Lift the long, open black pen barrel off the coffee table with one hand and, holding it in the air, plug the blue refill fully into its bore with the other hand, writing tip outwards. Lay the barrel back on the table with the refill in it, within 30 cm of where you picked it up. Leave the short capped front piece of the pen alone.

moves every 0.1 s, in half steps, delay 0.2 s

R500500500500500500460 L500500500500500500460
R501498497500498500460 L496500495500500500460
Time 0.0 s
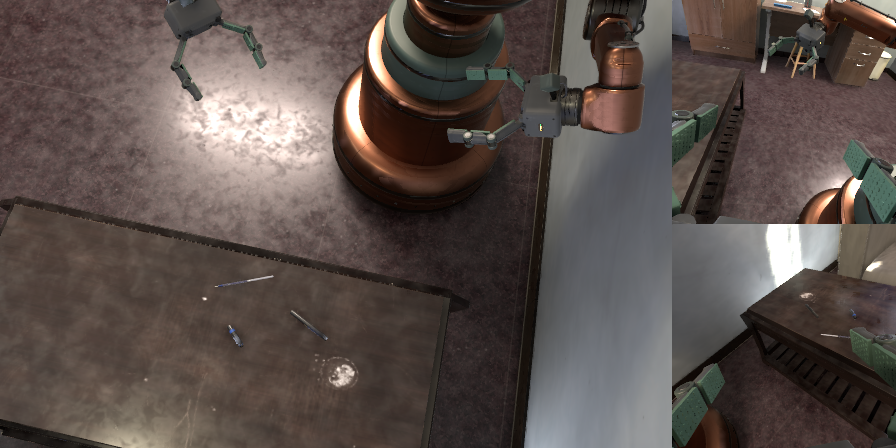C566 R458774449550546427420493440138e482739567 L564746421411537526531509595138e649757482

R502494495501496502460 L491500489499500498460
R503490488499492503460 L478502475498500495460
R504484480500488504460 L465504457499500492460
R507476473499484507460 L450506439497500488460
R508470465500480509460 L438506425496500486460
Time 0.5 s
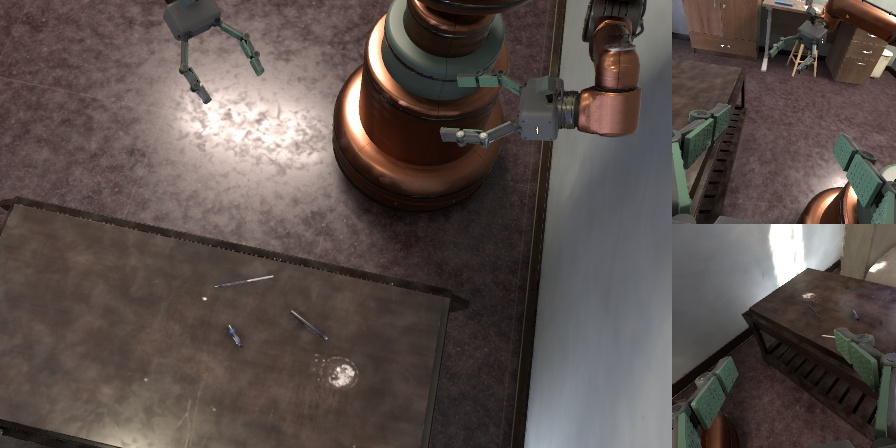C566 R459773448552546428422492438109e481739566 L562747418412539526532509594114e649756480

R509466463498478510460 L430506418495500485460
R511466462498478510460 L429506416494500483460
R511466462499478507467 L432506417493498484462
R511466462499480507500 L434506418493498485500
R510466465499480507500 L438506421493498485500
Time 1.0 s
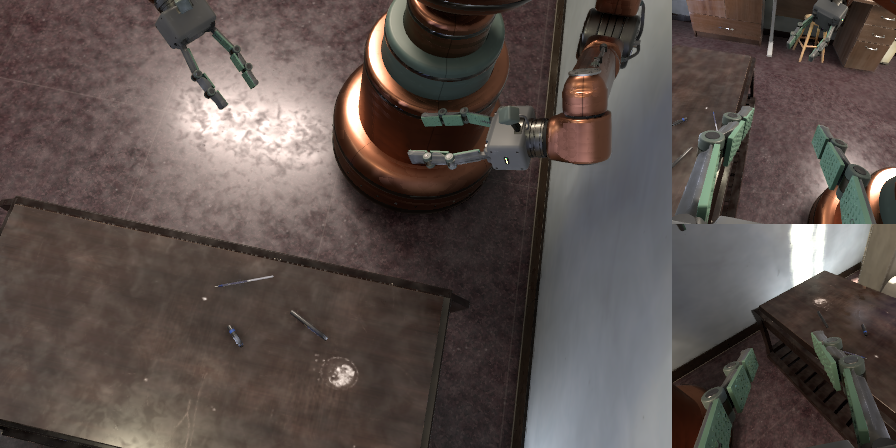C566 R461766440559549436433486427063e471738559 L548748402416548526534508594068e641749462

R511466466497482508500 L439506422495498485500
R509466467497482508500 L442506425493498485500
R509466467499482507500 L440504426494498487500
R509468467499484507500 L444504431494500487500
R508472470499486507500 L450504437495500489500
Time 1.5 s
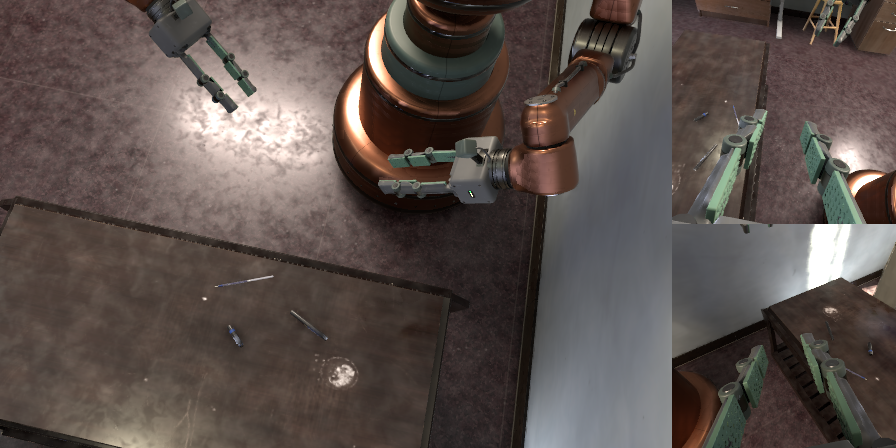C566 R463759433565552445445482418044e461736550 L535749385422558524535507594044e630737445

R507476477498488505500 L462502449496498491500
R506482484499492503500 L473502464497498493500
R505488491 L486500478
R503494497500498500500
hold
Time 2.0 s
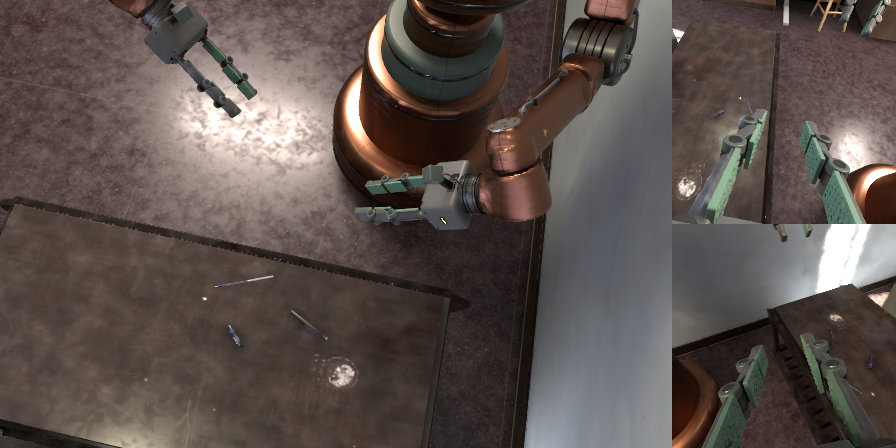C566 R464754427568555451454479414044e455733541 L525750373427564523535507593044e621724434

hold
hold
hold
R501502502 L500502500
R501508502e499506503 L500508500e495512502
R500518500e495510504 L500518500e493524503
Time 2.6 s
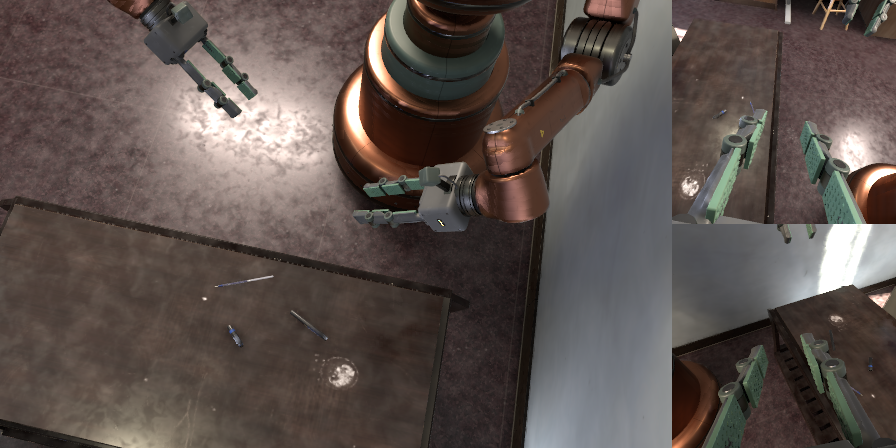C566 R464753427568555451454479414044e454733541 L525750372427564522535507593044e620723433

R502528499e491516504 L501530502e495538502
R502536499e489522505 L500538500e496548500
R500546500e490528507 L502546499e497558499
R500554500e492534506 L500554500e497564499
R500562500e494536505 L500562500e497568499
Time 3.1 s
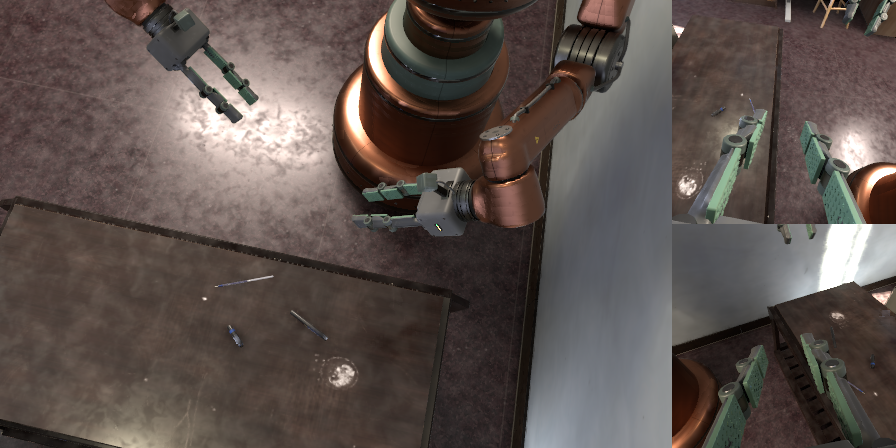C566 R465759427568555451454479414044e453735541 L525756372427564523535507593044e619728433

R502560499e494538505 L500562500e497568499
R501558502e495538504 L503560501e499568498
R500550500e495538502 L501550502e498566496
R500548500e496538502 L501550502e498564496
R500550500e496538502 L500550500e498564496
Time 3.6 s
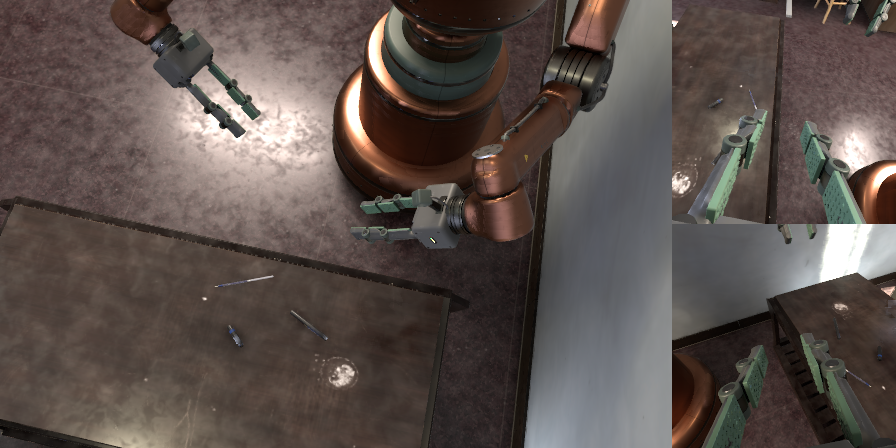C566 R465772427568555451454479414044e452743543 L525769372427564522535507593044e618743433

R501550502502500499500e496538502 L500550500502500499500e499564494
R501552502e496540502 L500550500e499566494
R500552500e496540502 L500552500e499568494
R500552500e498540501 L502552499e500570496
R500552500e498540501 L500554500e500570496
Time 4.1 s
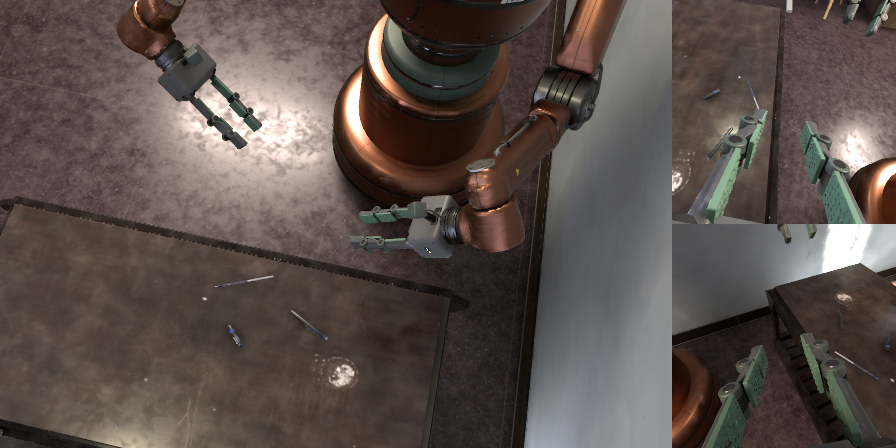C566 R465783427568555451454480413044e451751543 L525780372427565523535506593044e618757432

R501550502e498540501 L500552500e500570496
R501554502e498540501 L500554500e498570496
R502552499e498538501 L500552500e500570496
R502552499e500538500 L500554500501500502500e498570496
R500550500e500538500 L501552502e500568496
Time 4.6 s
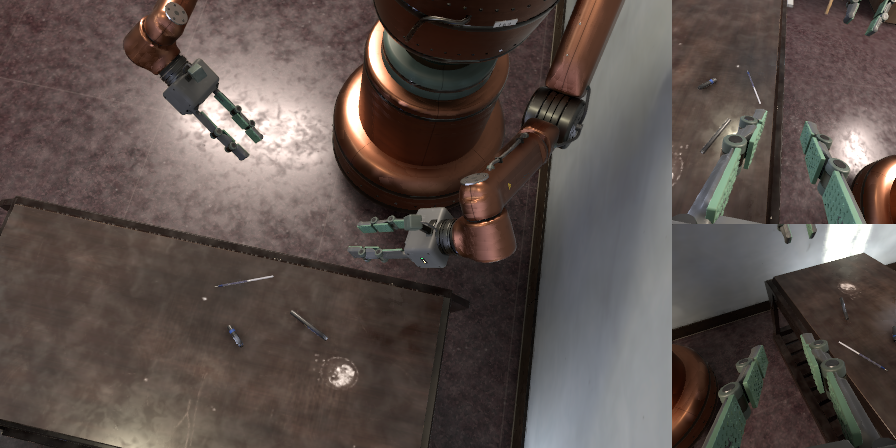C566 R465795427568555451454480413044e450760543 L525792372427565523535506593044e618772431

R500550500e500536500 L501550502e500566496
R500548500e500536500 L501546502e499564494
R501548502e500536500 L500548500e498564495
R501546502e500534500 L500548500e497564493
R500548500e500534500 L500548500e497566493
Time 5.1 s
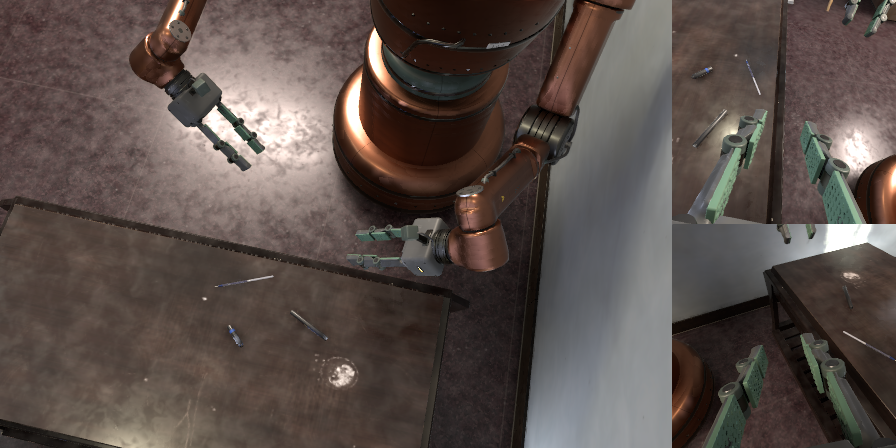C566 R465806427568555451454480413044e450768543 L525803373427564523535506594044e618787430

R500548500e499536498 L500548500e497566493
R500552500e501536497 L500550500e498568495
R500552500e502536499 L500552500e498568495
R500552500e502534499 L500550500e498568495
R501550502e502534499 L501550502e497568493
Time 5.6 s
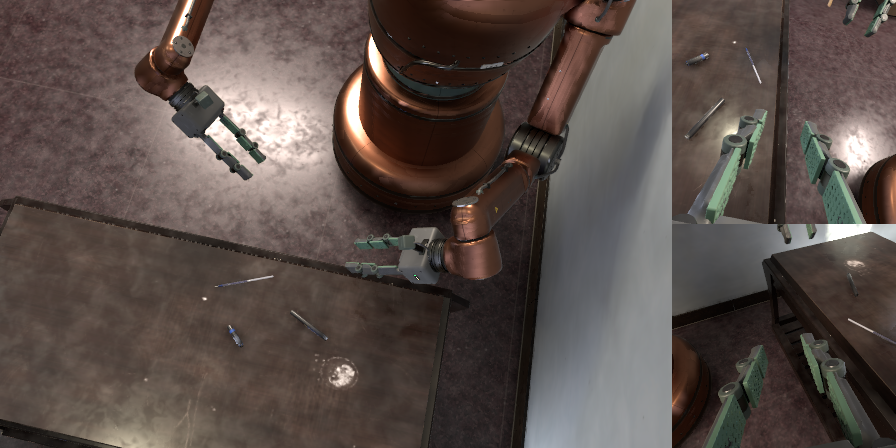C566 R465817427568555451454480413044e450776543 L525814372427564523535506594044e617801429

R503550501e502532499 L501548502e497568493
R502548499e502532499 L501548502e497568493
R500546500e502530499 L500544500e494566492
R500538500498500501500e502528499 L500538500498500501500e493564490
R500528500e500520500 L500528500e494552492
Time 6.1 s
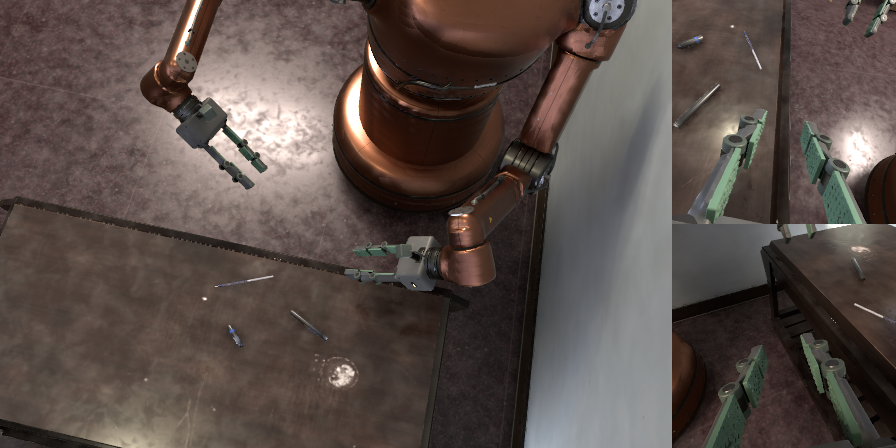C566 R465828427568555451454480413044e451783543 L525825373427564523535506594044e617816428

R500518500e500510500 L500518500e493536494
Re497502499 L500506500
hold
hold
hold
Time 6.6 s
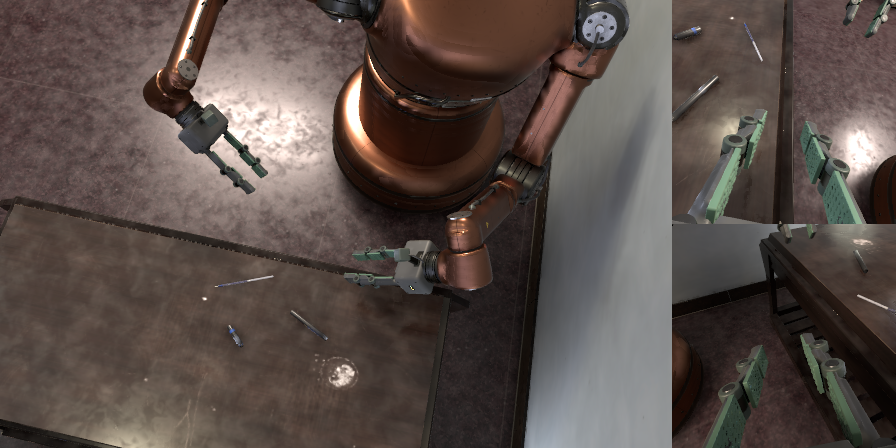C566 R465833427568555451454479414044e451787543 L525829372426564522535507594044e615826426

hold
hold
R500498489501496502500 L496500495499500498500
R496494477502492504500 L491498489498500496500
R491490451506486508500 L481498478499500494500
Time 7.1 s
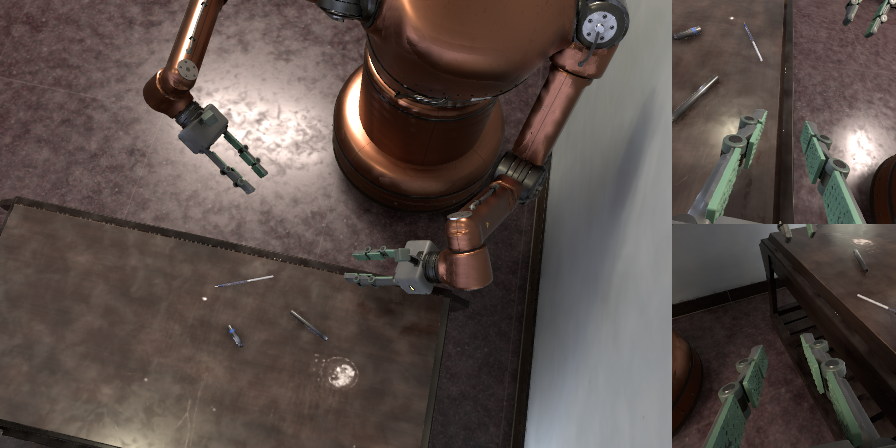C566 R464833427568555451454479414044e450787543 L525830372426564522535507593044e615826426

R487486431509478511500 L474498466500500489500
R482486407511472515500 L464498455499500487500
R480488393512468517500 L459500448498498486500
R479492386513466518500 L456502445498498486500
R477494385514464520500 L455506444498498486500
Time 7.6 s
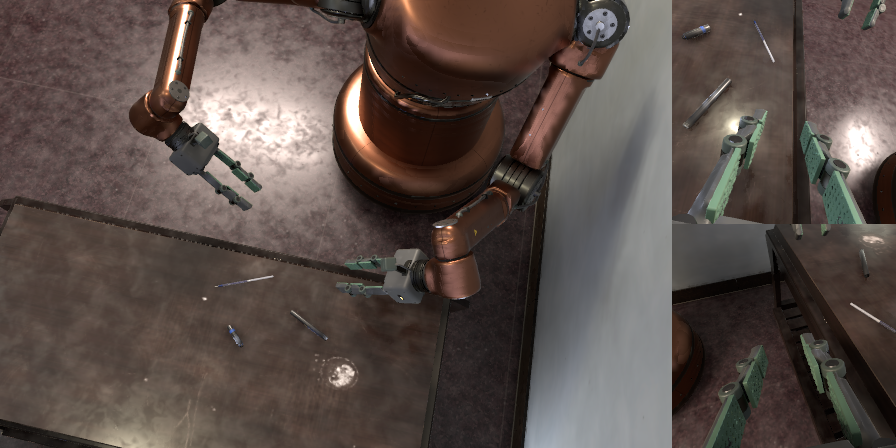C566 R462831413570562464469481407044e439784528 L520829366431569522536505593044e612821420

R476500388514466520500 L455508444498498486500
R477506390514466520500e468452317 L456512445496498486500
R477512396513470518500e487466326 L460516450497498488500
R477514401511472519500e505488337 L463518453497498488500
R479516406510472517500e521502348 L464518455497498488500
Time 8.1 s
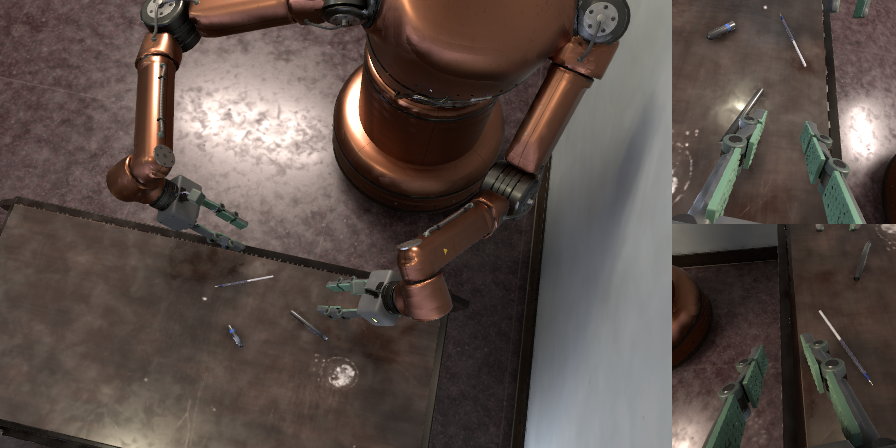C566 R457831389568573491497490401044e425775488 L510831354439576521535502593044e603808409

R482520407508472518500e534512351 L465518457497498488500
R485518419507476515500e538512371 L469518461498498490500
R490514439506482513500 L478514471
R496508462 L487508482498500496500
hold
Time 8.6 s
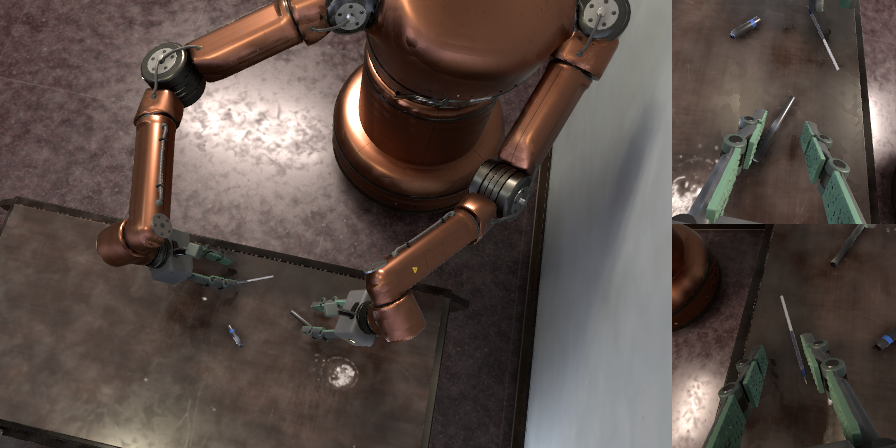C566 R452835369559580509518498402044e429775454 L502836344446581520535500594044e594792401

hold
hold
hold
hold
hold
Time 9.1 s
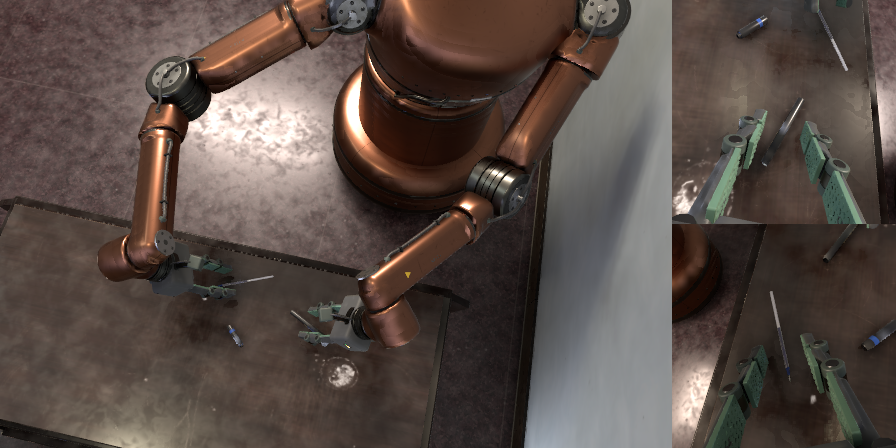C566 R452836366556582512521500402044e432776446 L501836343446582520535500594044e591787400

hold
R501498502500498500500 L501498502
hold
R501498502
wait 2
R501500502500502500470 L501500502500498500484
R501504502 L501504502
R501510502 L501508502
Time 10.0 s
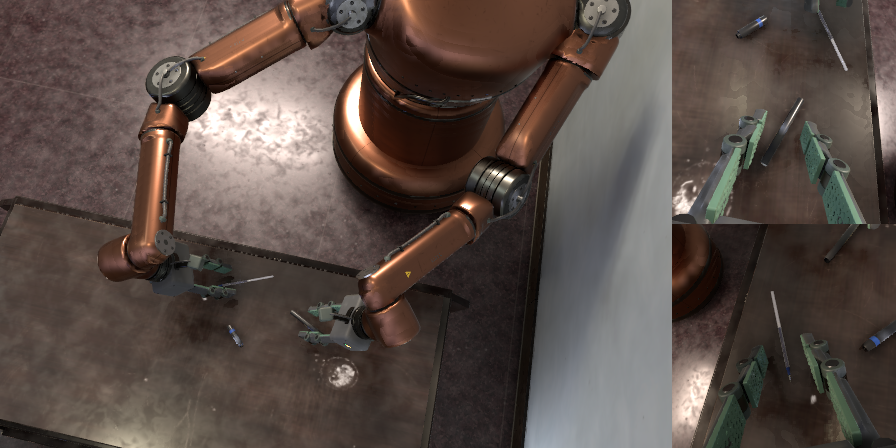C566 R452836366556582512522500402044e432776446 L501836343446582520535500594044e591788400

R502512504 L501510502500498500500
R502514504 L503512501
R502512504 L503512501500498500500
R501512502500502500500 L503512501
R501512502 L501512502
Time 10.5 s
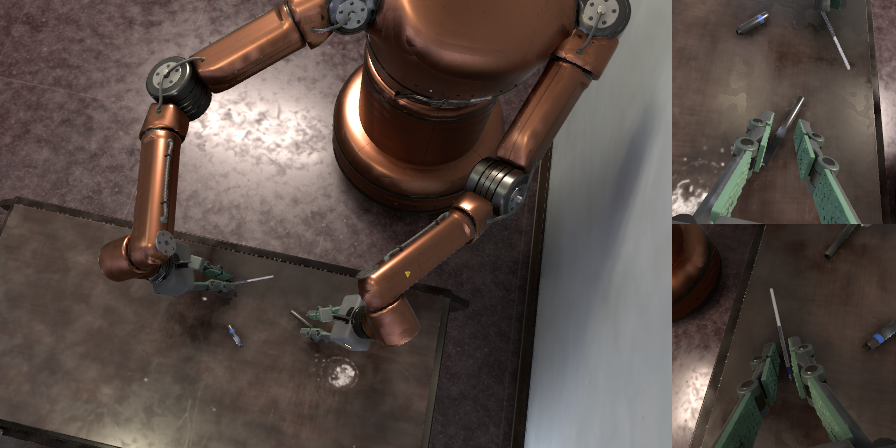C566 R452838367556582512521500402014e432777447 L501838343446582519534500594028e592789401

R501512502 L500512500
R501512502 L500512500
R500512500 L500512500
R500498500 L500498500
hold
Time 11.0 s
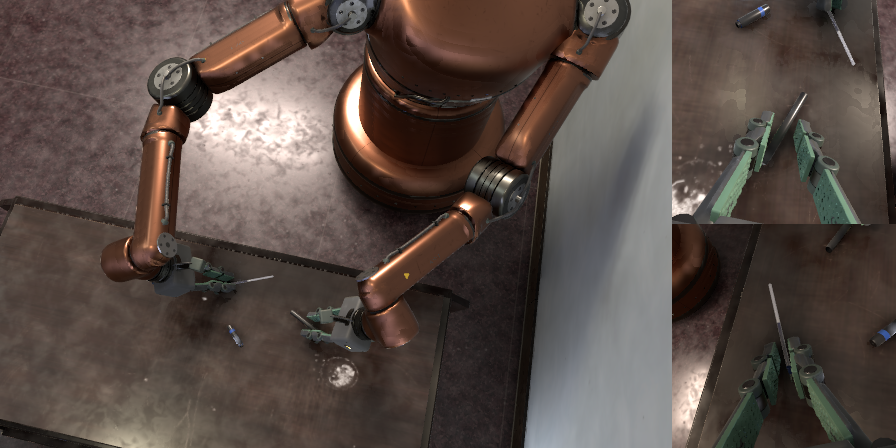C566 R452841367557582511520500402014e432778447 L501841343446582519533500594028e592790401

hold
hold
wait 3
R503502501 L501500502
R503504501500500500493 L501502502500500500472
R503504501500500500493
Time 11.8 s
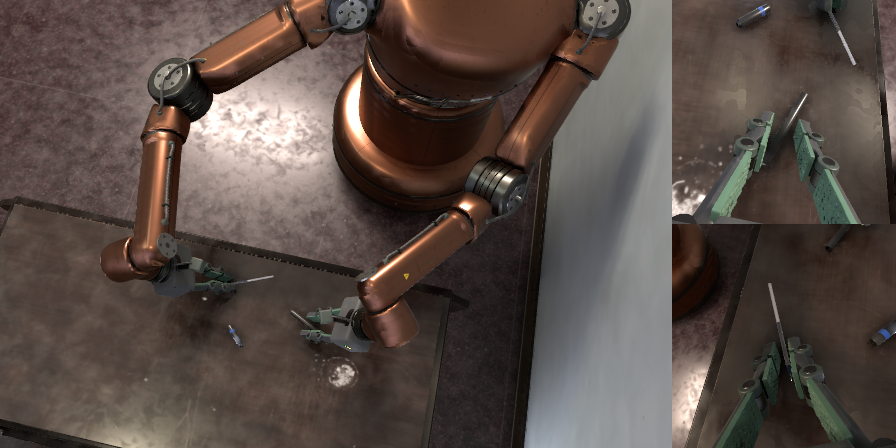C566 R452841367557582511520500402014e432778447 L501841343446582519533500594028e591790401

R503504501500500500493
R502504499500500500489
hold
hold
hold
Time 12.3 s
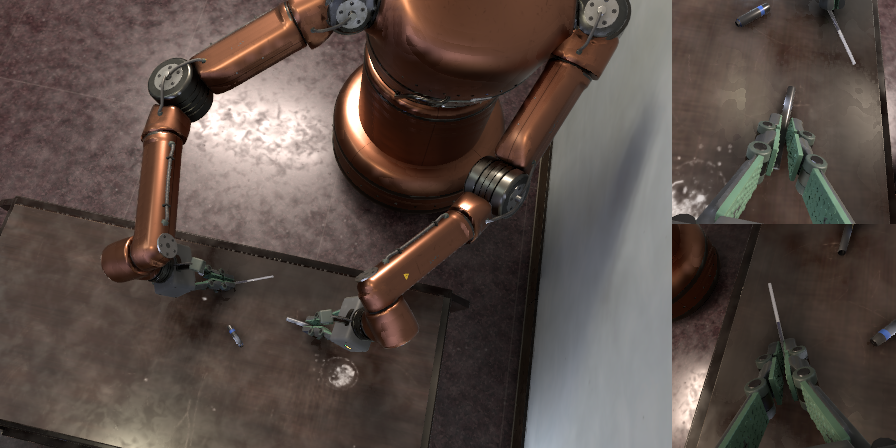C566 R452841367557582511520500402004e433779447 L501841343446582519533500594010e591790401

hold
hold
R501496502 L500494500
R501486502 L500486500
R501472502 L500472500
R500456500 L501456502
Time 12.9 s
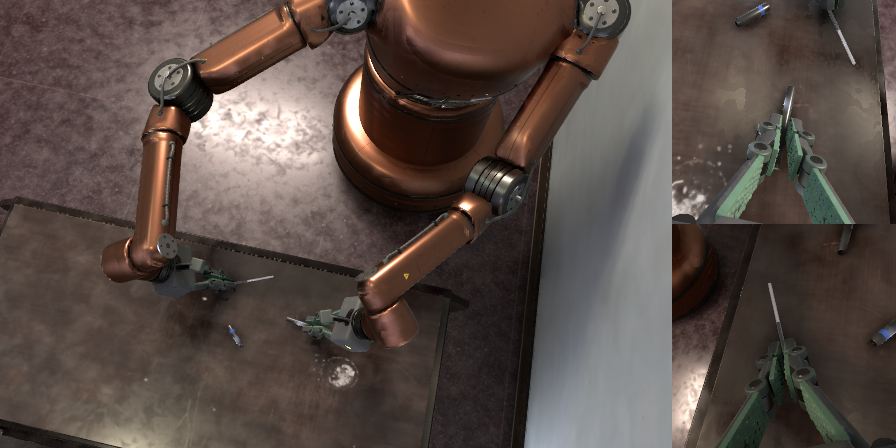C566 R452841367557582512520500402003e433779447 L501841343446582519533500594009e591790401

R500450500 L503452501
R500452500 L501454502
R503466501 L500468500
hold
hold
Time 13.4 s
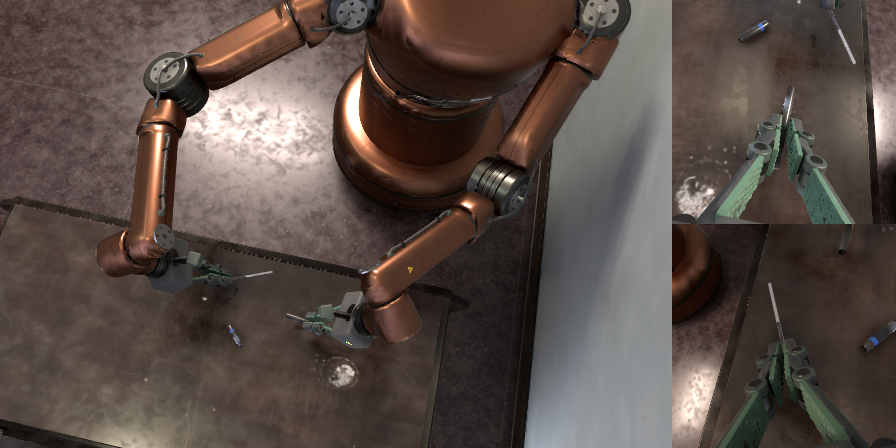C566 R452833367556582511520500402003e431775448 L501833343446582519533500594009e592789400

hold
R505496491496500500500 L505494498502496499500
R510492478491500500500 L510490493504494500500
R521486455482502499500 L520484482509488500500
R529480434474502496500 L530476473513482501500
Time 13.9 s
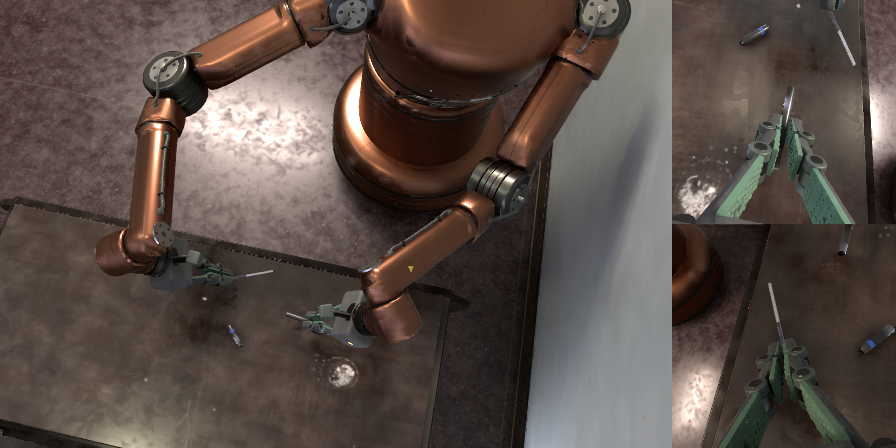C566 R453831366557582511520499402003e431774448 L501831343446582519532499595009e592788400

R539476416467504495500 L541468464517476499500
R545470405464504494500 L545464460521472497500
R549466399460504494500 L549464458523470498500
R550462396457504493500 L550464460523470498500
R550460396457506493500 L552466459523468498500
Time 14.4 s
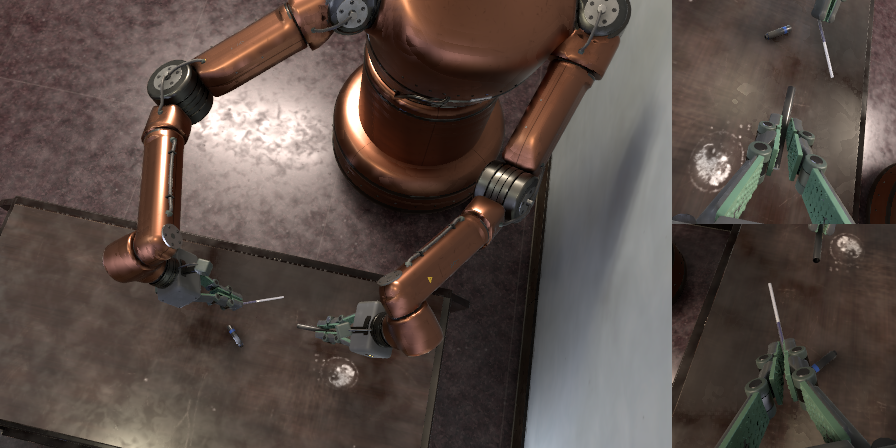C566 R460827350559580493518478404003e433777444 L508826336444580520517488598009e595786397

R550458398457506493500 L551464462522470499500
R550460412463504495500 L549468467521472497500
R550466427467504495500 L544472471519476498500
R548474450477502497500 L533480481514482498500
R543482469486502498500 L524486485509486500500
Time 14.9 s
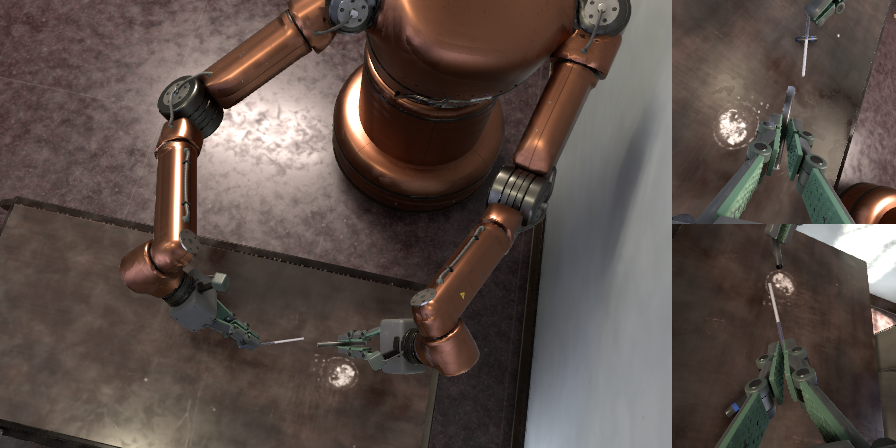C566 R471819329562572469514450414003e438782439 L519818328440578520495471596009e599783393

R534490487493502499500 L513492494
R524496496
hold
hold
R501498502 L500498500
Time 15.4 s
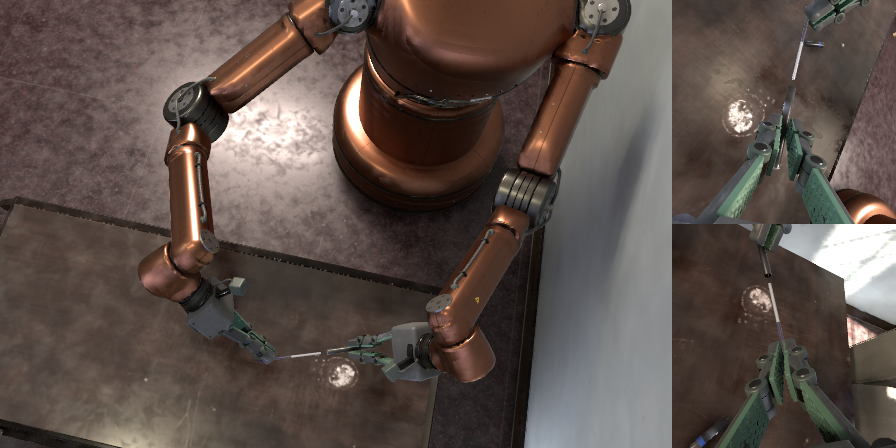C566 R478816323563568462512443419003e440785437 L523816325439577519487466593009e602782392

hold
R501498502
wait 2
R503496501500498500500
R505496502
R508496503
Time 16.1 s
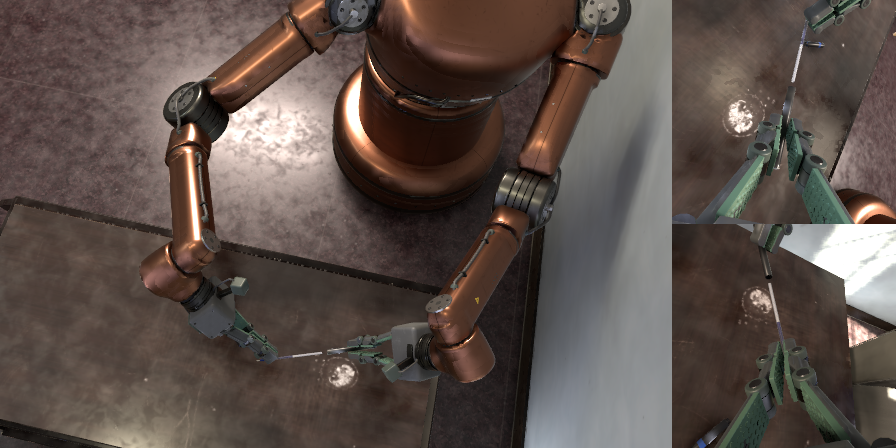C566 R479816323563568462512443419003e440785437 L523816325439577519487466593009e602782392

R510498502
R512498503
R514498502
R514498502
R514500502
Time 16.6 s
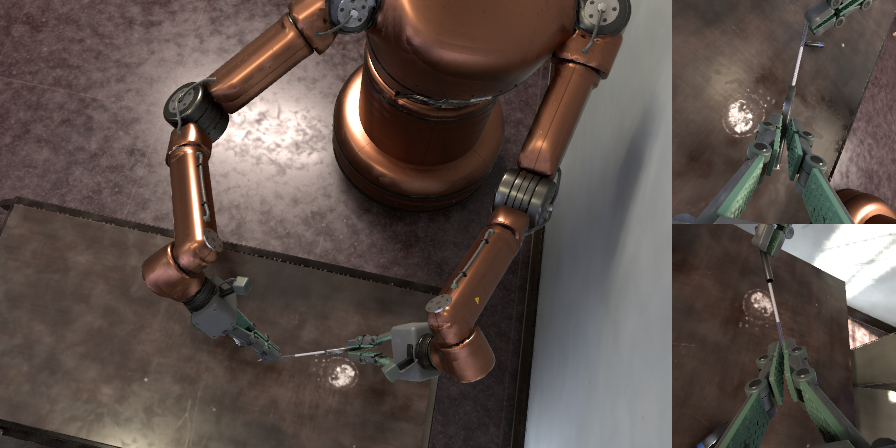C566 R480816324563568462513443419003e440785437 L523816325439577519487466593009e602782392

R514500502
R517500503
R517498503 L498498501500500500500
hold
hold
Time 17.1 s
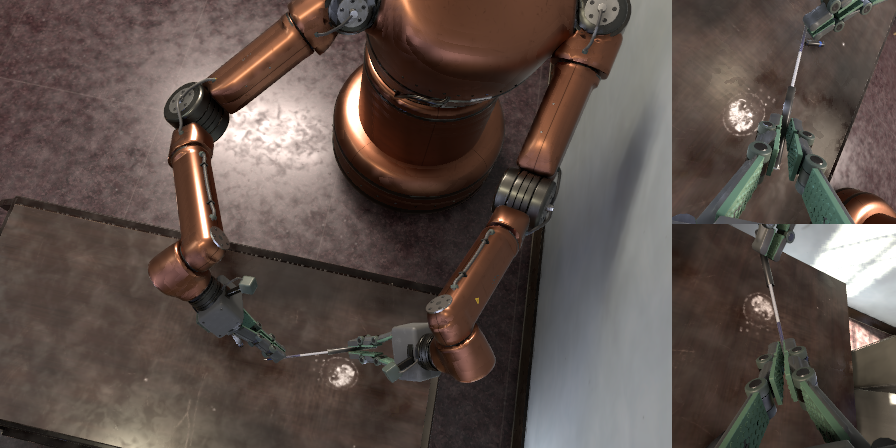C566 R482816324562568462512443419003e440786438 L523816325439577520487466593009e602782392

hold
R514498502
R524498505
R541500508
R556500508
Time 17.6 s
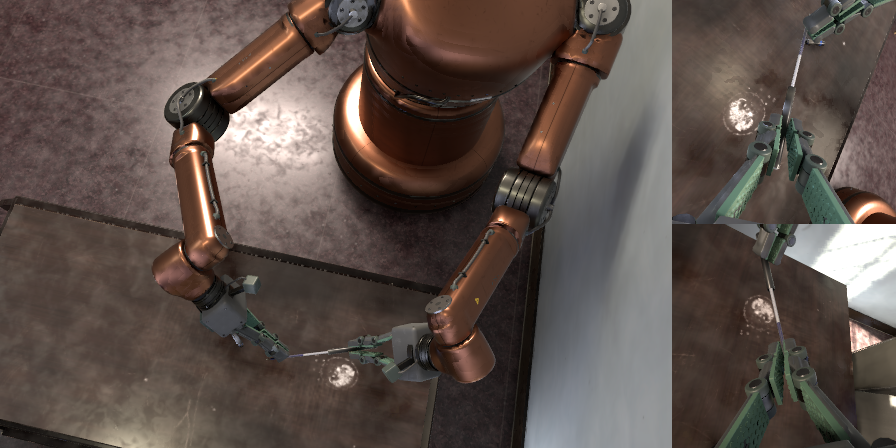C566 R484816324562568462512443419003e440786438 L524816325439577520487466593009e602782391

R569500511
R575498510
R573498511e506510499
R566498510
R554500508
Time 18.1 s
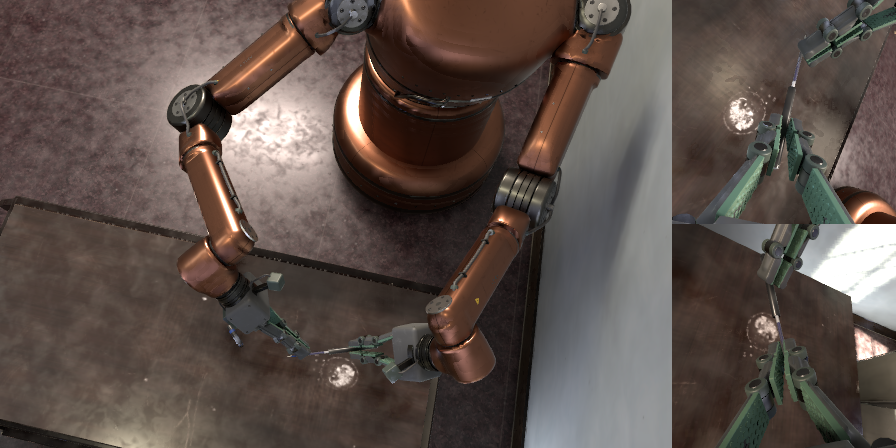C566 R496816326562568462513443419003e441788438 L524816325440577520487466593009e602782391

R543500507
R531500506
R521498504
hold
hold
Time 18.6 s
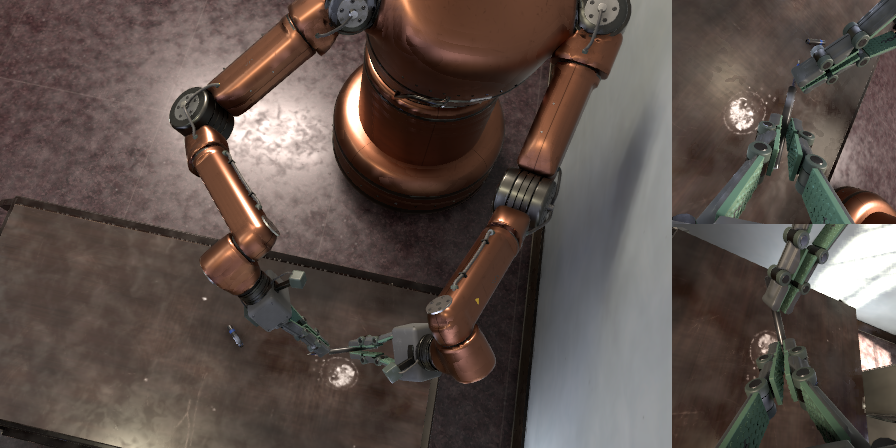C566 R504816327562568461512443419003e442789438 L524816325440577520487466593009e602782391

hold
R503498501
R494498501499498498516
hold
R494500501
hold
